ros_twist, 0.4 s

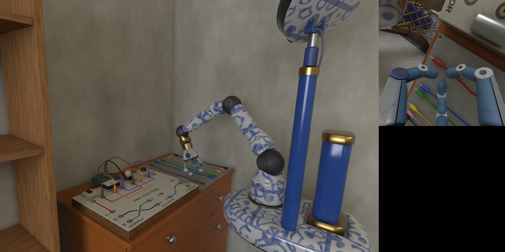R 457 -56 955, -46 2 -89, 89 -2 -46, 18, tips 0 -17 133, 15 8 133, -15 8 133. Base. Camera -158 940 1439, 55 -81 -18, -82 -57 4

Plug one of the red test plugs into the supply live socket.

twist: {linear: {x: -0.004, y: -0.011, z: -0.024}, angular: {x: 0.00, y: 0.05, z: 0.01}}
gripper: {position: 0.018}
thumb: {thumb_x: 0.000, thumb_y: 0.000, thumb_z: 0.000}
index: {index_x: 0.000, index_y: 0.000, index_z: 0.000}
middle: {middle_x: 0.000, middle_y: 0.000, middle_z: 0.000}
cmd_vel: {linear: {x: 0.000, y: 0.000}, angular: {z: 0.000}}
